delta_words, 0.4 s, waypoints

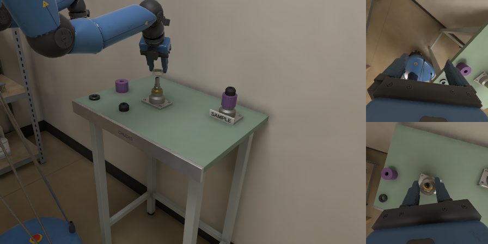R -68 321 985, 9 88 46, 98 0 -19, 40. L -396 333 1200, 7 100 4, 96 -6 -26, 94. Base. Camera 464, 3 48 88, 100 -6 0

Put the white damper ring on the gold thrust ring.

R left 3 down 13 away 4 tipaway 0 close 10 L right 0 B500500500
